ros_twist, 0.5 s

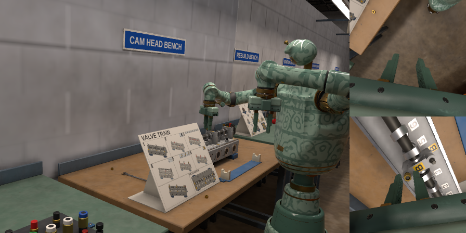R 470 -247 196, 0 0 -100, -43 90 0, 22. L 433 363 316, 0 0 -100, -97 26 0, 36. Base. Camera 943 1445 534, -16 -97 -16, -99 15 6

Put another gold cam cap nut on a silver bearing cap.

right_twist: {linear: {x: -0.001, y: 0.000, z: 0.038}, angular: {x: 0.01, y: 0.00, z: 1.08}}
right_gripper: {position: 0.022}
left_twist: {linear: {x: 0.000, y: 0.000, z: 0.000}, angular: {x: 0.00, y: 0.00, z: 0.00}}
left_gripper: {position: 0.036}
cmd_vel: {linear: {x: 0.000, y: 0.000}, angular: {z: 0.000}}
